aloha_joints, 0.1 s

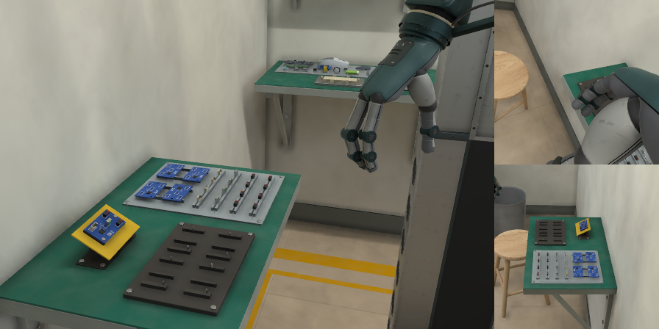R joints 43 63 137 -50 17, 312 -204 199, 4 20 -98, 54 -83 -14, 71, tips 15 4 124, 21 89 126, 4 90 125. Torso joints 964. Base. Camera 887 -248 427, -88 -23 -41, -26 97 0
[0.756, 1.104, 2.394, -0.878, 0.291, 0.73, 0.015, 0.004, 0.124, 0.021, 0.089, 0.126, 0.004, 0.090, 0.125, 0.964, 0.000, 0.000, 0.000]

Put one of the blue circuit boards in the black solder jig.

[0.870, 1.063, 2.288, -0.655, 0.467, 0.50, 0.015, 0.018, 0.124, 0.021, 0.078, 0.126, 0.004, 0.078, 0.125, 0.964, 0.000, 0.000, 0.000]
